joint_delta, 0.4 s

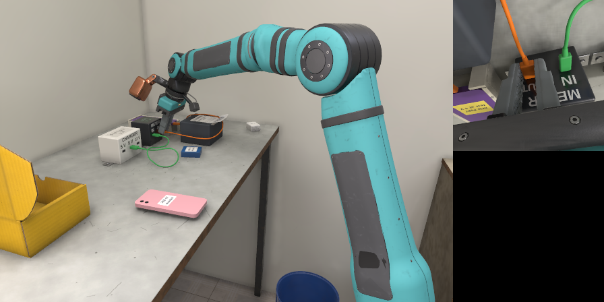R joints 43 18 84 14 59 -38, 711 -546 907, 37 -7 -92, 17 98 0, 15. Base. Camera 321 484 1248, 15 -92 -36, -99 -17 1

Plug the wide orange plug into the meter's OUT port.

R500499501500501500515 B500500500
